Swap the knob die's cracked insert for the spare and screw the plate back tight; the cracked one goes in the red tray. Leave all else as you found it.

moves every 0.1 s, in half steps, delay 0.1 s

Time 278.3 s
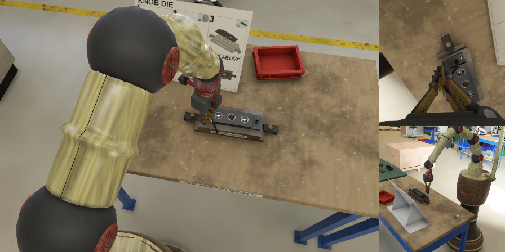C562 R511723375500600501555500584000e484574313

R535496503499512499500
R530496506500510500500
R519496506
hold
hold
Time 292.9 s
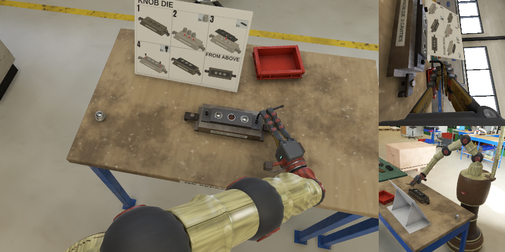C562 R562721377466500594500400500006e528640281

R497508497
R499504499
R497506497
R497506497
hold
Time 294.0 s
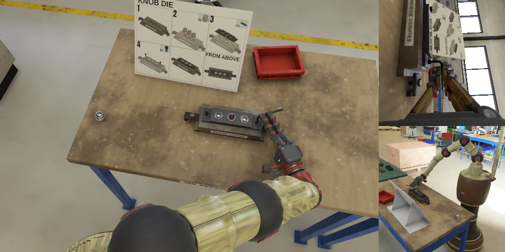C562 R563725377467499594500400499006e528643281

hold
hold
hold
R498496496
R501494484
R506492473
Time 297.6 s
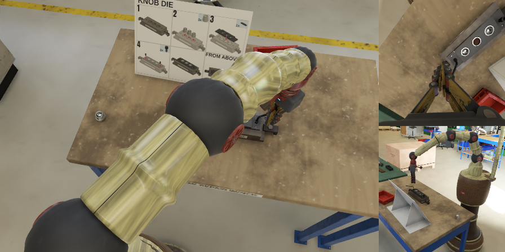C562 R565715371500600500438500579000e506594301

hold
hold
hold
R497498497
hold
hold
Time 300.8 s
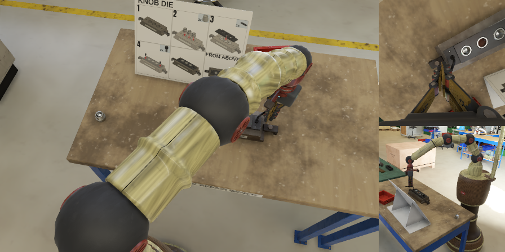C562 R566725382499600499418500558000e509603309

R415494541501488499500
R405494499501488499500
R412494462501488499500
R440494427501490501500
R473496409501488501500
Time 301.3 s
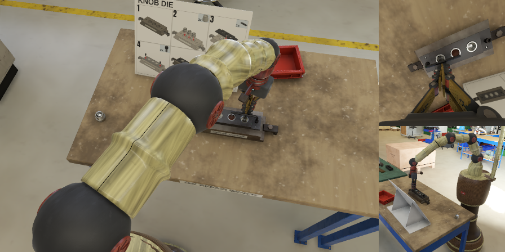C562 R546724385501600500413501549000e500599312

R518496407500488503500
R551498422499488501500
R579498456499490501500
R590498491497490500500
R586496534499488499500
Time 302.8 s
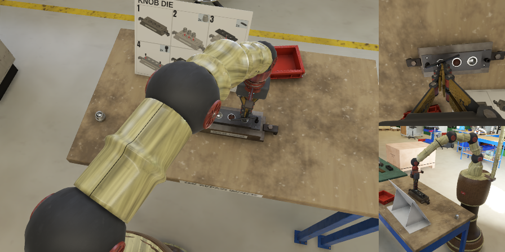C562 R545724381501600500402501521000e498596310

R538498418499490501500
R536498449
hold
R500496497500498500500
hold
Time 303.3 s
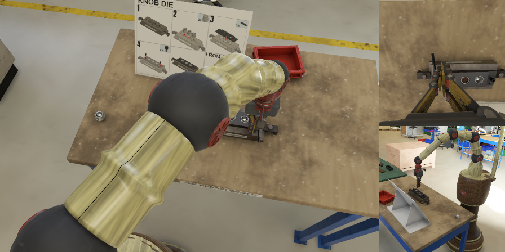C562 R551724368500600500401500515000e500591302

hold
Re490532493
hold
Re491530495
hold
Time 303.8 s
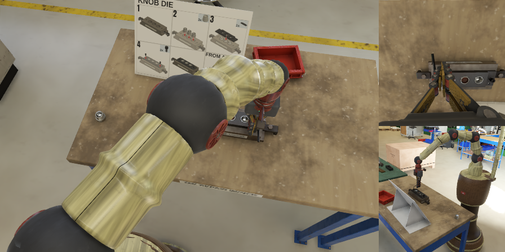C562 R551724368500600500401500515000e500591301

hold
hold
hold
R500496497
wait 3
R537496499500496500500
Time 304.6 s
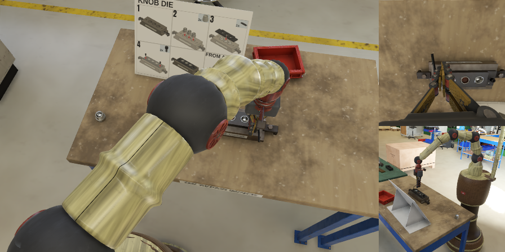C562 R551724368500600500401500515000e500591301

R574496503500492500500
R590496529500490500500
R568498559500488500500
R531496584500488497500
R493498589500488497500
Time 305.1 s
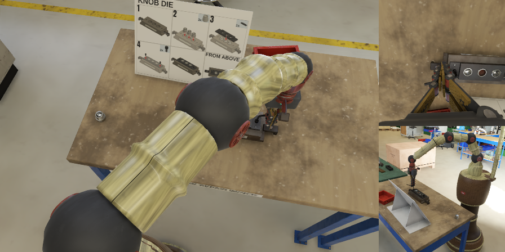C562 R567724376499600500400499507000e509599306

R450496577501488499500
R424494552501488499500
R407492512501488499500
R409494475503488500500
R428496436501490501500
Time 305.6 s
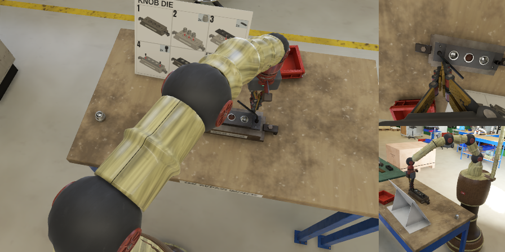C562 R552723389500600499400500496000e503602314

R459496415501490501500
R502496407500488500500
R538498415499488501500
R573498445499488501500
R588498479499488501500
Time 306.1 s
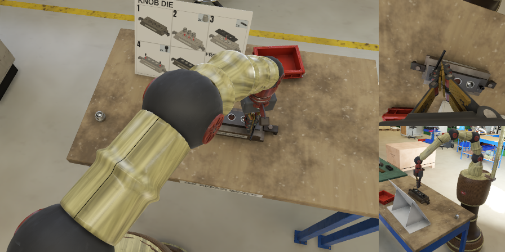C562 R550723369500600500401500486000e499591303

R590498521500488500500
R573496554499490499500
R538496579499490499500
R500496591500488497500
R457496581501488499500
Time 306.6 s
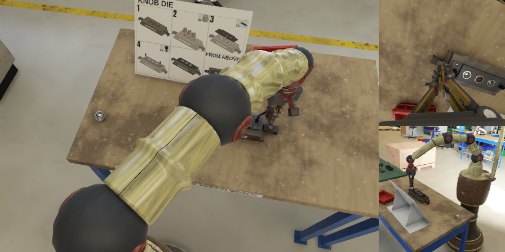C562 R567723380499600499403499477000e510600308

R428494559501488499500
R409494519501488499500
R406494481501488499500
R423494442503490500500
R452496417501490501500
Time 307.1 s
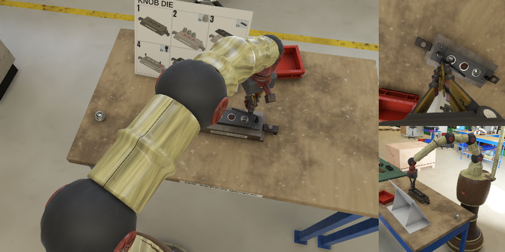C562 R548723387500600500406500466000e501599313

R497496407500488503500
R532496413499488501500
R567498440499488501500
R585498470499488501500
R590498513500488500500
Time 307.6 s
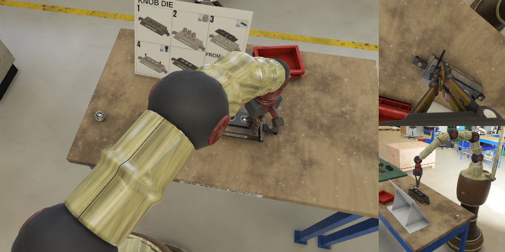C562 R553723368500600501410500457000e501590302

R578496543499490499500
R547496563499490499500
R521496571500492497500
R494496568501492499500
R476494557501492499500
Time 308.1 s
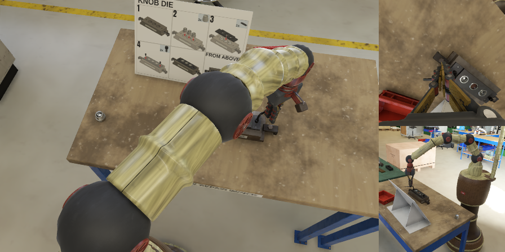C562 R567723381499600499414499450000e510601310

R463496542501494499500
R459496530501494499500
R457496520
R459494511501496499500
R462496503500496500500
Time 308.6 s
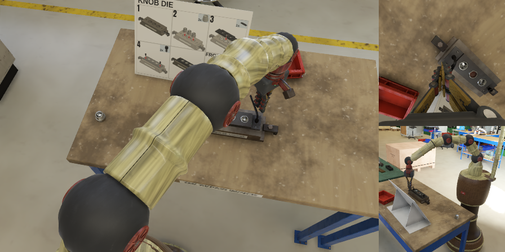C562 R559723390500600500416500445000e506603315

R466496498501496501500
R480496498
R490496499
hold
hold
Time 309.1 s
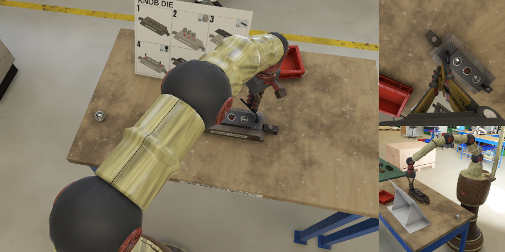C562 R553723391500600500417500444000e503600315

hold
R504478501500500500522
R509462503
R507454501497500497500
R497464492494500495500
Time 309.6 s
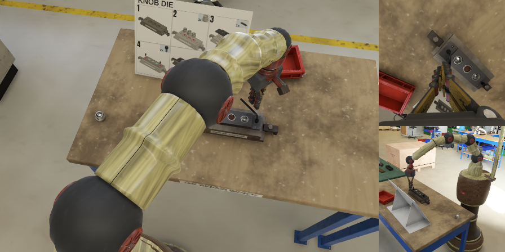C562 R555719391500600500417500444000e503599315

R487478479487504491500
R482494467481506485500
R483512465481504485500
R489522473487502488500
R497530483
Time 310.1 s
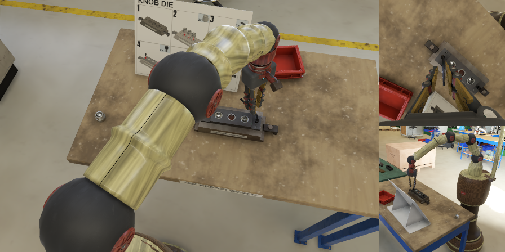C562 R552717386509599488416501446022e499596315

R500530489497502497500
R501520493
hold
hold
R497496497500500500478
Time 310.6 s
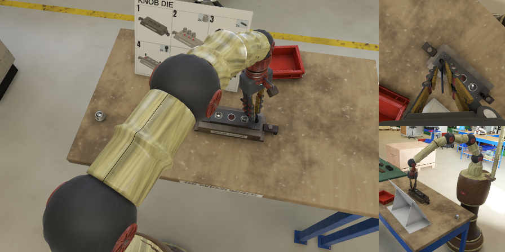C562 R552722384511598486415502447022e499599317

hold
hold
hold
hold
hold
hold
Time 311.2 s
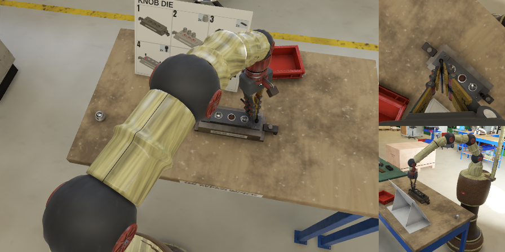C562 R552722384511598486415502447006e499599317

hold
hold
hold
hold
hold
R501494496510500507500
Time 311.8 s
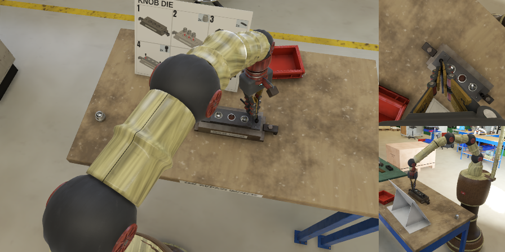C562 R552722384511598486415502447005e499599317

R504492493517500514500
R505490491519500515500
R504488493516500512500
R501484496
R500476497
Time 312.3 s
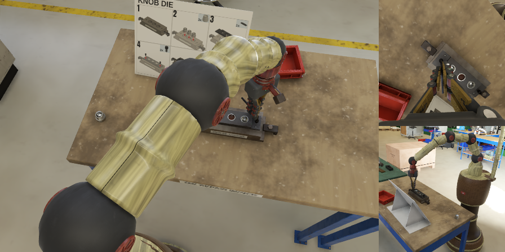C562 R553722383502600497415500447005e502596312

R503476497501498499500
R510478498501496496500
R532484495504486490500
R558486494505474483500
R580496493509462476500
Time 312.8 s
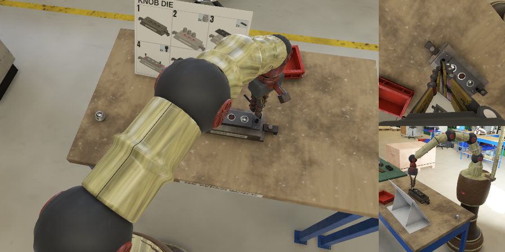C562 R556717383504600500418503443005e502593309

R595504493510456471500
R600514492512454470500
R600520492512454467500
R596530494513454466500
R589540493512454467500
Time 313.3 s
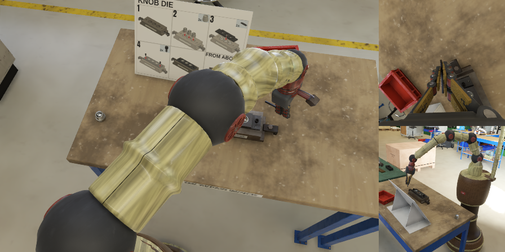C562 R580720382523596513446524419005e507595305

R578552493513454468500
R565558495512458470500
R541554494508468477500
R520540497507480484500
R506528497
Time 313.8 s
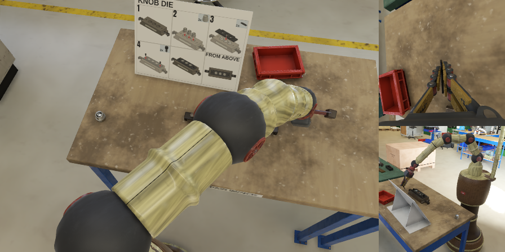C562 R598733381537587533486540410005e516604302

R500522497
R499510499
hold
hold
hold
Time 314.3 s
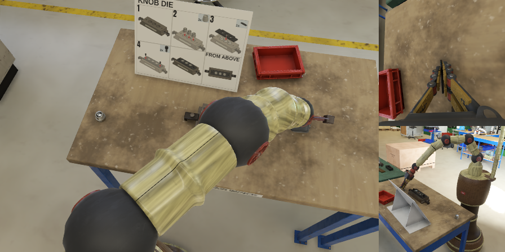C562 R599738381539585536490542410005e517607303

R497496497500500500510
R499496499500500500507
hold
R499496499
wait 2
R497496492
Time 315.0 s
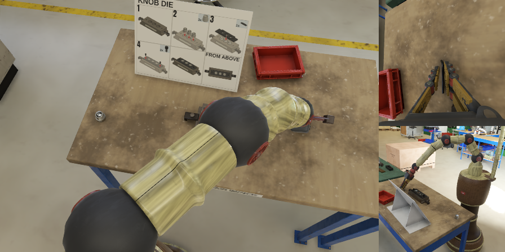C562 R599738381539585535490542410013e517608303

R495496482
R495496470
R495496468
R495490468
R496478472
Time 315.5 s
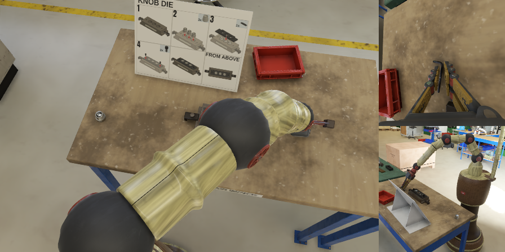C562 R598738376539585535490542410013e517606300

R492464476499500501540
R484452485497500503540
R463444496492500509540e473464494
R432440508486498515540
R406444516482498519540
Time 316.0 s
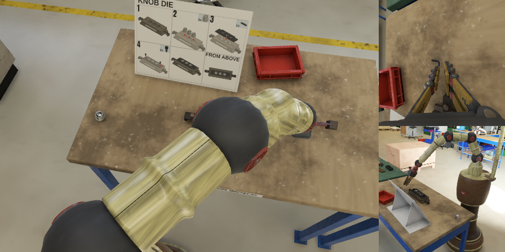C562 R595730372537587534489540409014e513598297

R388452521480500522540
R382464521480500522540
R379474521481500523540
R379478521481500523500
R376484521480500525500
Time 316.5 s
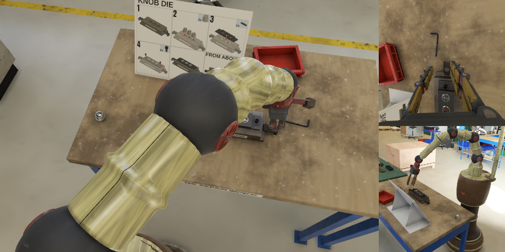C562 R568720377521596520484523404052e502587300

R379490521481500523500
R388494521482498522500
R403500516484498520500
R424502514488500516500
R449504507492500509500
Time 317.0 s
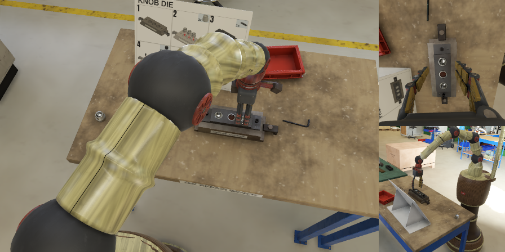C562 R541718382504600504482505402074e494586307

R476502502496500504500
hold
hold
hold
hold
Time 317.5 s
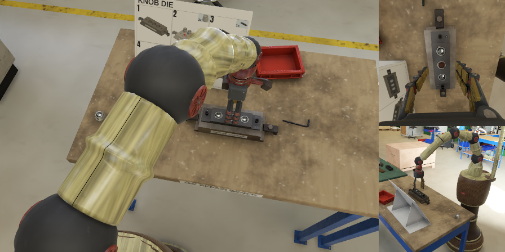C562 R534719383500600500482500402074e493587309

R499516499
R499534499
R497544497
R499536499
R499528499
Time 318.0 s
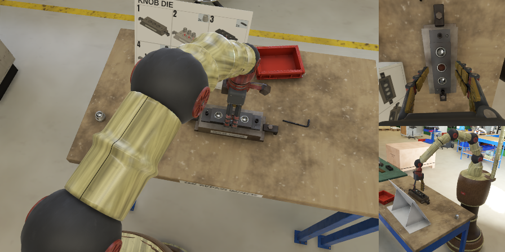C562 R534726383500600500482500402074e494590311

R500522497
R499512499
hold
hold
R500496497500500500460
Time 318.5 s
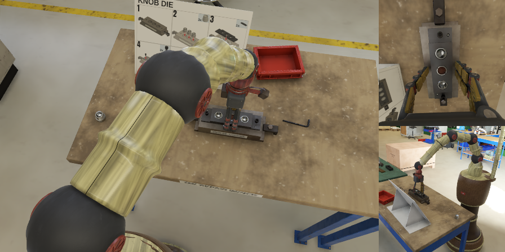C562 R534730383500600500482500402074e495593313

R500496497500500500460
R499496499500500500460
hold
hold
hold
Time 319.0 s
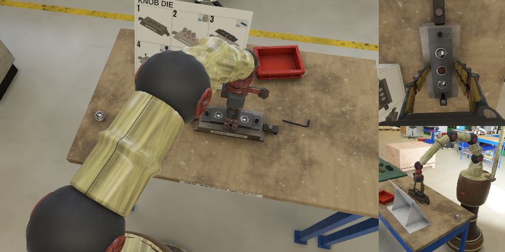C562 R534730383500600500482500402071e495593313

R500498497500500500460
R500498497500500500460
R500498497500500500490
R500498497500500500490
R500498497500500500490
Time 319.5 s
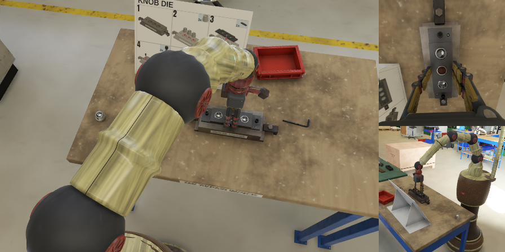C562 R534730383500600500482500402056e495593313

hold
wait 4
R499488499
R499480499
R500470497
R500462497
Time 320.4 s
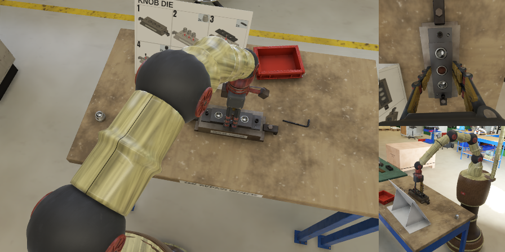C562 R534729383499600499482499402056e495593313

R500458497
R499458499
R499470501
R499476501
hold
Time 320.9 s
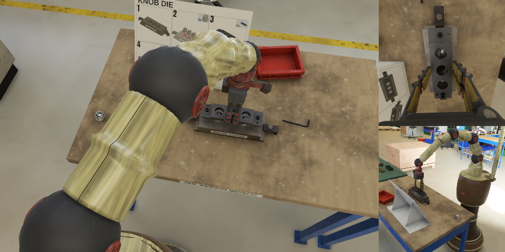C562 R534723383500600500482500402056e494589311

hold
hold
hold
R485486475
R471484449
R455492419
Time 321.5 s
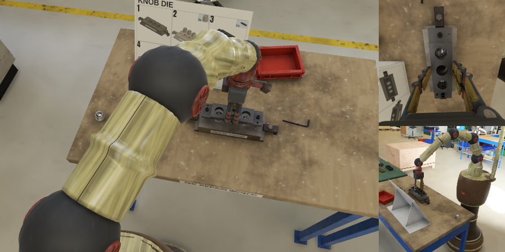C562 R534722382499600500482500402056e493588310

R447504404
R444526401
R449542411
R461554433
R474554454
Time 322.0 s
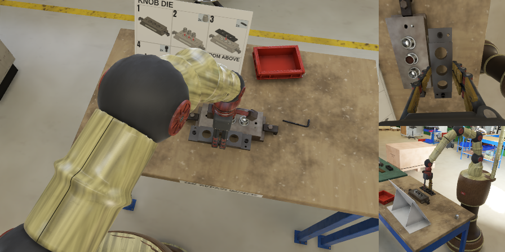C562 R522727360500600501482501402056e487580299

R486542476
R494528489
R500516497
R500512497
Re501518501
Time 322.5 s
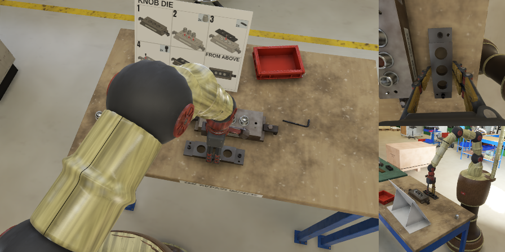C562 R519739354499600500482500402056e489585301

R497498497
hold
hold
R497504497501500499514
hold
hold
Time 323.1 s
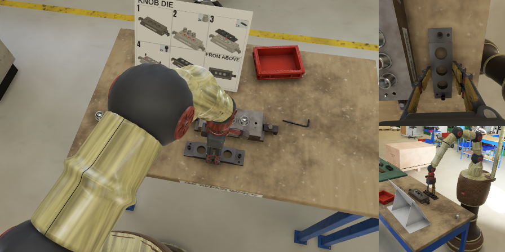C562 R519740354500600500482500402056e489586301

hold
hold
R500498497
hold
hold
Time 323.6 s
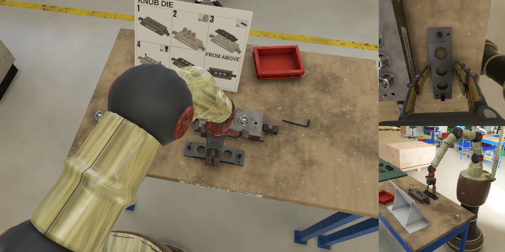C562 R519741354500600500482500402070e489586302

R499486499
R499466499
R501450501500498494472
R504446507498494485500
R508450515496490475500
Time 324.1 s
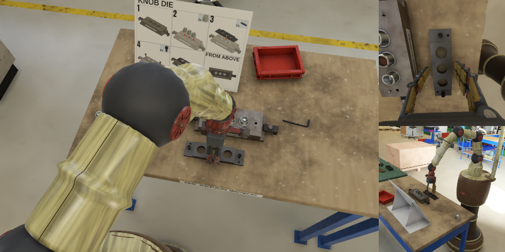C562 R519736354501600500482501402070e487583299

R512450525497490468500
R515454533499490463500
R518458539497488462500
R521464545497488462500
R524468547499488460500
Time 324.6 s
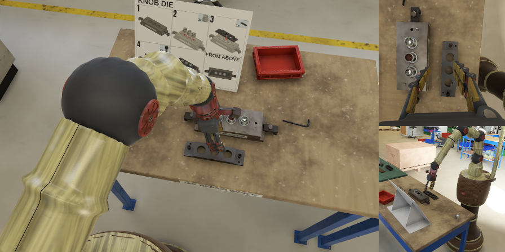C562 R522724361527596500492502400062e477579298

R524474550499488460500
R526478551499488460500
R526484551499490460500
R526490551499490460500
R521496547500490465500
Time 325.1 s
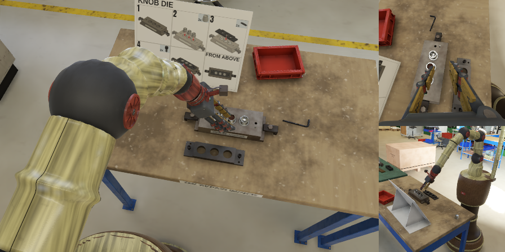C562 R528718374557582502502502400042e470586303

R518502539500490470500
R511504524499492480500
R505502510
hold
R501498496501500499500
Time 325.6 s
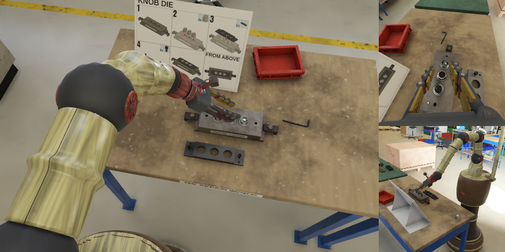C562 R532719383572569506509499400042e468594309

hold
hold
hold
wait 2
R503498497
hold
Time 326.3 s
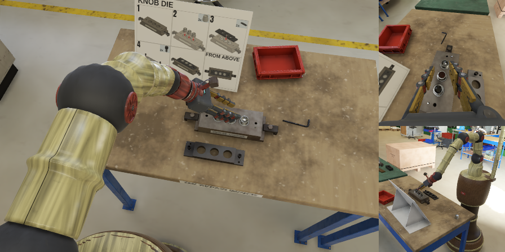C562 R532719383573568506509500400042e468595309

hold
hold
R499510499
R499526499
R499532499
